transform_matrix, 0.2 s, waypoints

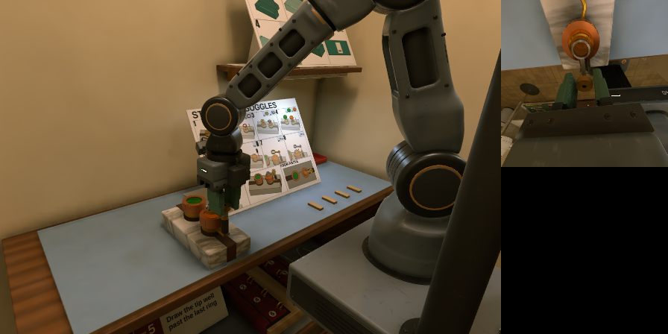R 344 220 984, 0 0 -100, 8 -100 0, 29. Base. Camera -129 553 1291, 71 -60 -36, -64 -77 3
matrix: 0.997 0.078 -0.001 0.344 0.078 -0.997 0.001 0.220 -0.001 -0.001 -1.000 0.984; gripper: 0.029
base: 0.000 0.000 0.000

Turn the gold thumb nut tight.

matrix: 0.998 0.070 -0.001 0.343 0.070 -0.998 0.001 0.220 -0.001 -0.001 -1.000 0.984; gripper: 0.012
base: 0.000 0.000 -0.001
